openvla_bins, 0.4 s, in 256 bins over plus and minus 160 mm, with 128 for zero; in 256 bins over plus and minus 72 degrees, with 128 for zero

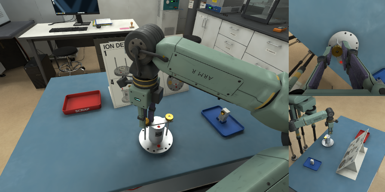R 2 77 459, 0 77 64, 46 -57 68, 23. Base. Head -9 40. Camera 489, 0 -77 -64

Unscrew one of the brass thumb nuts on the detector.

128 128 127 128 66 76 31 128 128 128 128 128
